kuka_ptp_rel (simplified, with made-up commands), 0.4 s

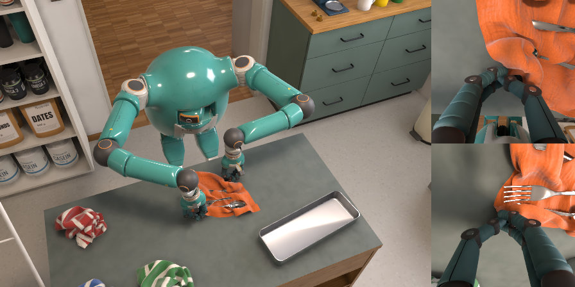R joints 111 56 -75 86 98 -86 -36, 571 -128 877, -1 9 -100, -1 100 9, 0, tips 0 -3 145, 12 -1 146, -12 -1 146. L joints 114 50 -74 109 -84 89 -4, 452 51 877, -1 0 -100, 4 -100 0, 0, tips 0 -2 144, 12 0 146, -12 -2 145. Torso joints 381. Base. Camera 1274 -280 2101, -62 20 -76, 32 95 -1

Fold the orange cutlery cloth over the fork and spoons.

R: PTP_REL {A1 0.52, A2 0.06, A3 0.37, A4 -0.79, A5 0.38, A6 -0.82, A7 -0.62}
L: PTP_REL {A1 0.53, A2 0.77, A3 0.58, A4 0.96, A5 0.87, A6 0.58, A7 0.41}
